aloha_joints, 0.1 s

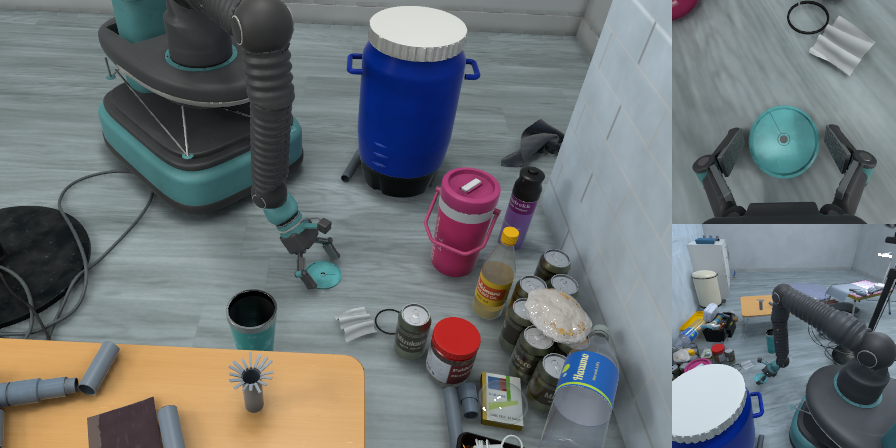R joints 15 76 112 152 46 -6, 586 -55 11, 59 20 -78, 32 -95 0, 96. Torso joints 59. Camera 1256 -694 1015, -52 52 -68, 68 73 3
[0.255, 1.332, 1.948, 2.647, 0.797, -0.111, 1.00, 0.059]

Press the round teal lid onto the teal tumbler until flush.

[0.254, 1.334, 1.948, 2.649, 0.798, -0.112, 0.78, 0.059]
